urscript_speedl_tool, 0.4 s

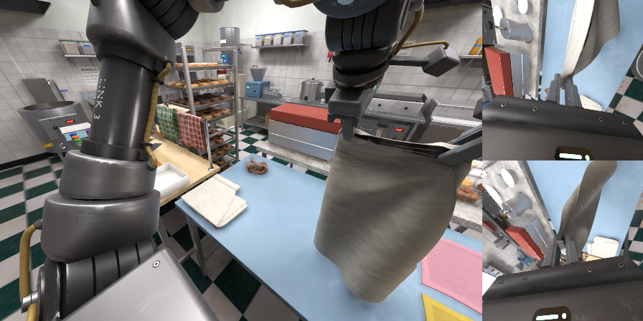R 346 127 229, 15 81 56, -57 54 -62, 12. L 236 126 330, 41 84 36, -57 54 -61, 10. Base. Head 43 32. Camera 1477, 0 53 85, 100 0 0

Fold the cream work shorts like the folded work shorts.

speedl(in_tool([0.004, 0.002, -0.002, 0.00, 0.00, 0.00]), a=5) # right
rq_move(237) # right
speedl(in_tool([0.004, -0.001, 0.001, 0.00, 0.00, 0.00]), a=5) # left
rq_move(242) # left
set_base([-0.202, 0.017, -0.443])
set_head([0.00, 0.00])
